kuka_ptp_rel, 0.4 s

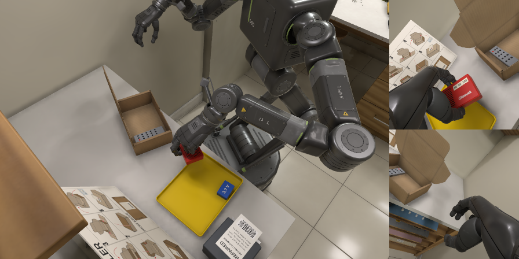R joints 24 31 -5 130 39 -93 14, 443 -217 1005, 19 8 -98, 93 30 21, 41, tips 15 19 124, 24 75 125, 6 75 125, -10 40 66, -21 39 59. L joints 60 71 -63 125 49 -73 60, 435 298 966, 0 0 -100, -100 -8 0, 52, tips 15 -14 124, 24 -81 126, 6 -82 125, -10 -43 55, -22 -42 50. Torso joints 320. Base. Camera 572 712 1664, -20 -55 -81, -94 33 1

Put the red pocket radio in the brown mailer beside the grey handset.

R: GRIP(40.8)
L: PTP_REL {A1 2.28, A2 -3.30, A3 -0.45, A4 -6.46, A5 8.75, A6 7.51, A7 -19.77}
L: GRIP(37.8)
